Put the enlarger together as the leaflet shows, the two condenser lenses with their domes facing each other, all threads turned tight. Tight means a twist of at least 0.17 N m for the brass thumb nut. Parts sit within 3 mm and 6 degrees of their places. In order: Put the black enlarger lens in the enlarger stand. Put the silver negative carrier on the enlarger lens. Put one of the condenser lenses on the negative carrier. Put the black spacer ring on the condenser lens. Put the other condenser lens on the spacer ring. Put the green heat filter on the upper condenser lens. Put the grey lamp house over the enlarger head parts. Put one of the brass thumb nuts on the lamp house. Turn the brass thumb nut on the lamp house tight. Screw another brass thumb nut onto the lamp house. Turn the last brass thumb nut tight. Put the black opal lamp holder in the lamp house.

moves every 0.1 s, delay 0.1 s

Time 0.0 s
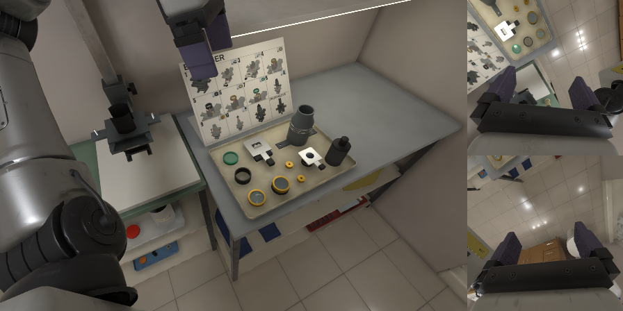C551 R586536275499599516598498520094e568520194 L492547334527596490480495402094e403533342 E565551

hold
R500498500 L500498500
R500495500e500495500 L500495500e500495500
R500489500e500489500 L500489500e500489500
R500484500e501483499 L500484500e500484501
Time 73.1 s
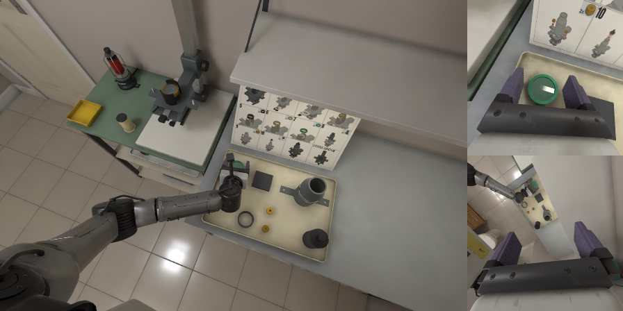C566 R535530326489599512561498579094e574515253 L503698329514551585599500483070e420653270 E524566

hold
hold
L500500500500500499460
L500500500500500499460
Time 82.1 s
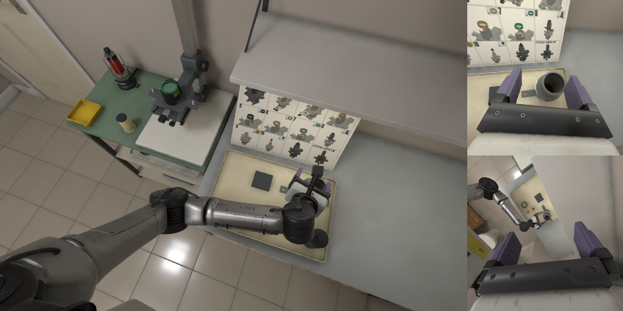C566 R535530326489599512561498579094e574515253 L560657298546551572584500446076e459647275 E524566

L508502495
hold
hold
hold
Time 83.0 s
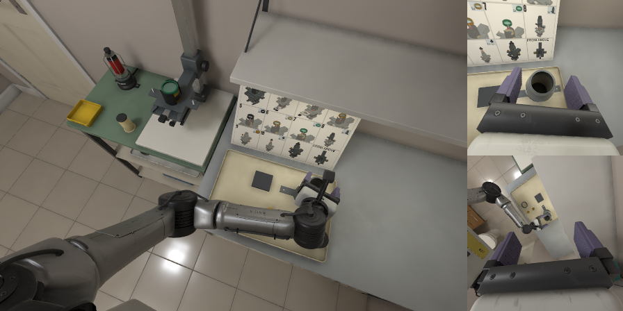C566 R535530327489599512561498579094e574515253 L565659297547552572584500445076e463647273 E524566

L504518508
L502518504
L501516501
L500512500
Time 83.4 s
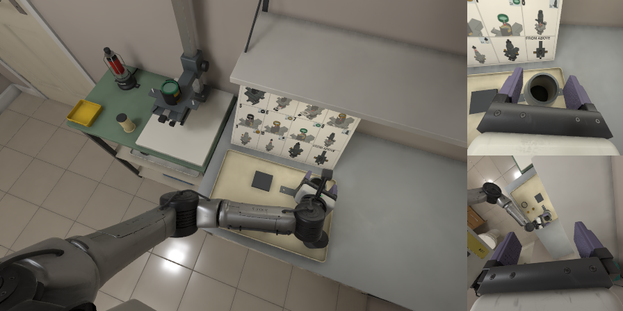C566 R535530327489599512561498579094e574515253 L567666300547551572584500445072e464646273 E524566

L500507499
hold
hold
L500499500500500499460
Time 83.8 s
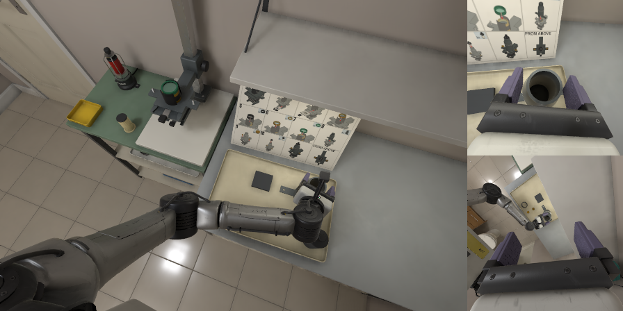C566 R535530326489599512561498579094e574515253 L567669300547552572584500445072e464647272 E524566

L500500501500500499460
L500500501500500500460
L500500500
L500499500500500500460
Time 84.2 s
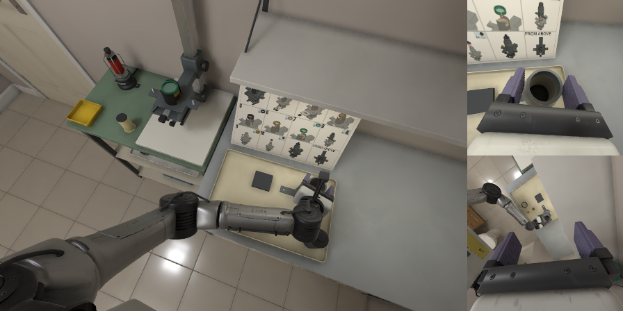C566 R535530327489599512561498579094e574515253 L567669300547551572584500445062e464647272 E524566

L500500500500500500490
L500500500500500500490
L500500500500500500490
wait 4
L500493500
L499485500
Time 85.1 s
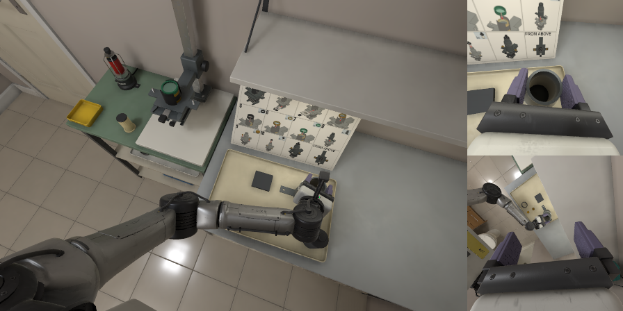C566 R535530327489599512561498579094e574515253 L567669300547551572584500445057e464647272 E524566

L495471502
L489462503
L476459506
L464461510
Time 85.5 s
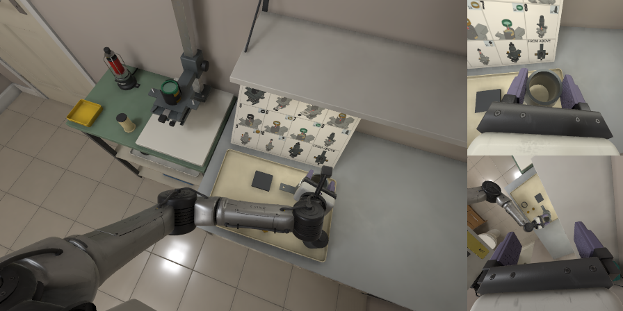C566 R535530327489599512561498579094e574515253 L565659300547552572584500445057e462646275 E524566

L456465514
L454468516500501500500
L453470518e460496517
L453471521
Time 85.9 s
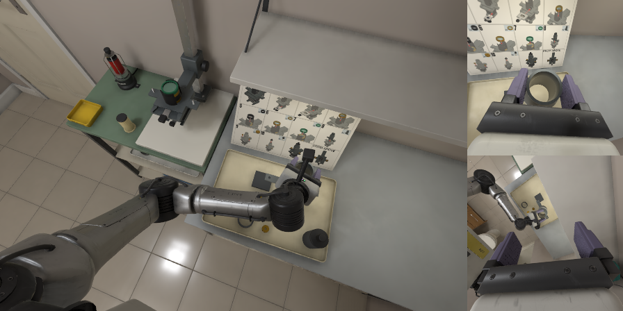C566 R535530326489599512561498579094e574515253 L548644305548552571583500445057e449645283 E524566

L454473523
L454474525
L454475527
L454475528501500499500
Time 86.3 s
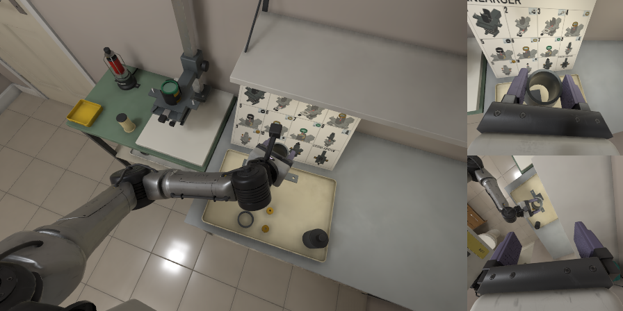C566 R535530327489599512561498579094e574515253 L528633314548552571583500444057e432641291 E524566

L455476529e454481512
L455478529e454479509
L455478529e453475508
L455477530e452472506
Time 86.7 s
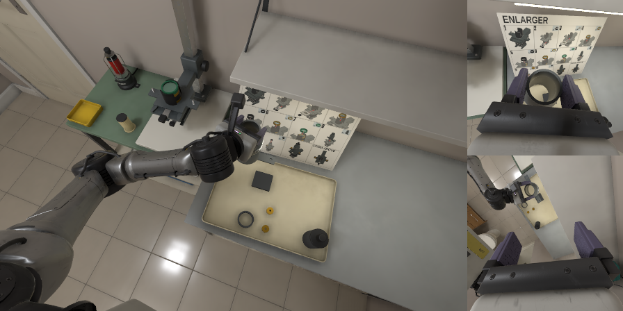C566 R535530326489599512561498579094e574515253 L509623326548552571583499444057e412633296 E524566

L455478530e453470503
L456479530500501500500e453468500
L456479531e455466497
L456479532501500501500e458465495
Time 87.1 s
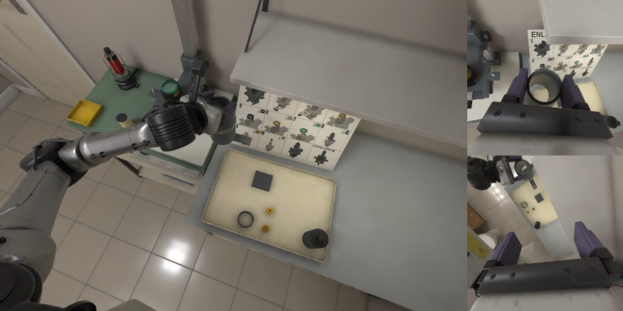C566 R535531326489599512561498579094e574515253 L490614339549552570582499443057e392620298 E524566

L456481533e460465492
L457482534e464466491
L459484536e469468491
L459485538e475471491
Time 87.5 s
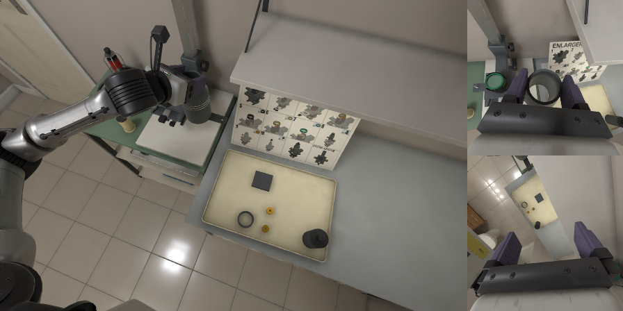C566 R535531327489599512561498579094e574515253 L472606353549552570582500443057e375605295 E524566

L460487540
L462490541
L467498537501500500500
L474506530
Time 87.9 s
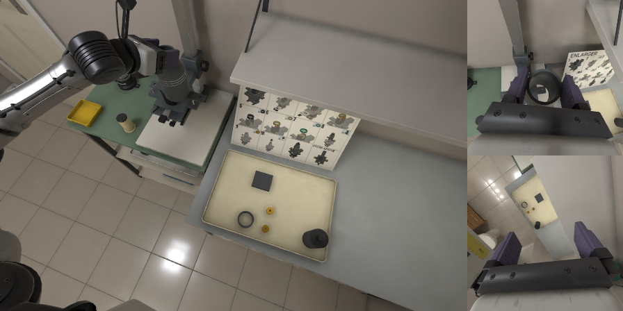C566 R535531326489599512561498579094e574515253 L456601369549552570582500443057e367595292 E524566

L485513518500500500500
L494514507
L499510501
hold
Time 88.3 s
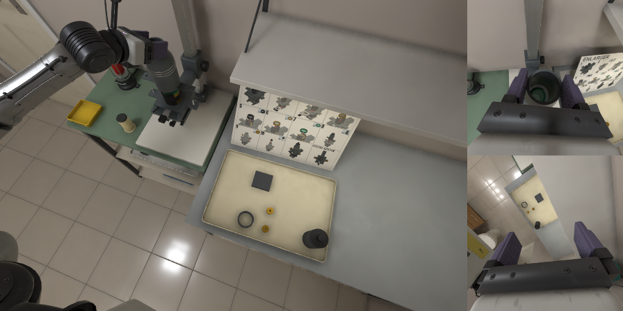C566 R535531327489599512561498579094e574515253 L448605378549551570582500443057e366593291 E524566

hold
hold
hold
L500502499500501500500
L499505498
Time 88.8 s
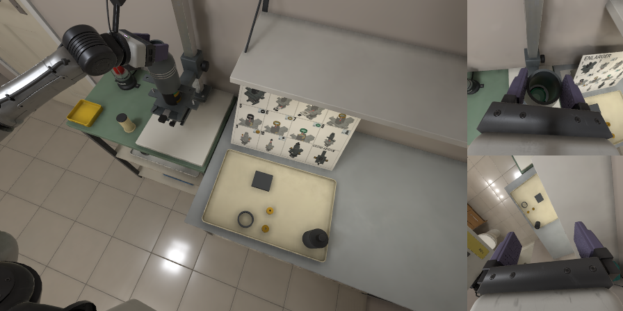C566 R535531327489599512561498579094e574515253 L448606378549551570582500443057e366594291 E524566

L499508499
L500509500
L500512500
L500514500
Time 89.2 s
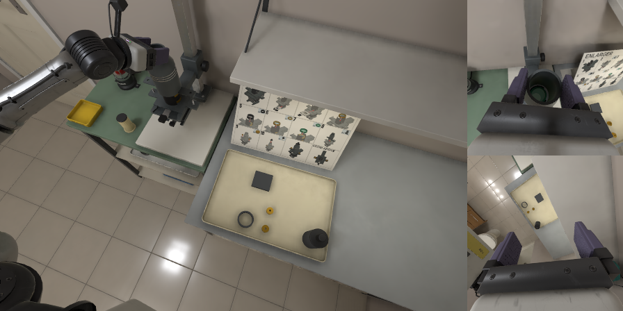C566 R535531327489599512561498579094e574515253 L448610378550551570582500442057e365594290 E524566

L500515500
L500514500
L499511500
L499508500
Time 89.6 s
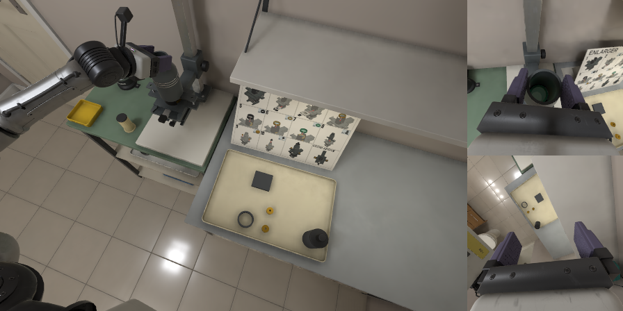C566 R535531326489599512561498579094e574515253 L448616378550551570582500442057e366596290 E524566

L500506500
L500506500
L500507500
L500507500
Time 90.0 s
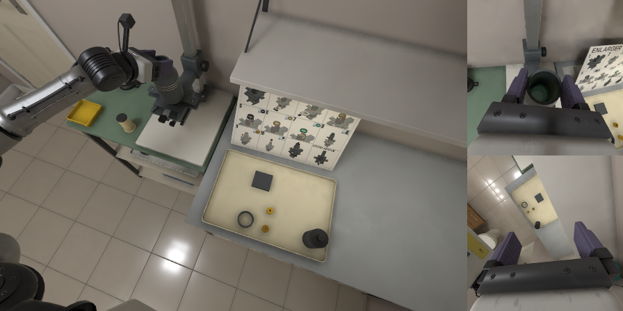C566 R535531327489599512561498579094e574515253 L448619378550551570582500442057e366598289 E524566

L500507500
L500506500
L500504500
hold
